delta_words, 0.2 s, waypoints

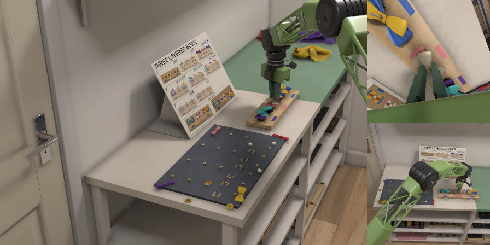R 327 863 1890, 1 100 -3, 62 -3 -78, 14. Base. Camera 910, -1 45 89, 100 3 0

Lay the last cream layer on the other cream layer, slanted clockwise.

R right 0 open 15 B500500500
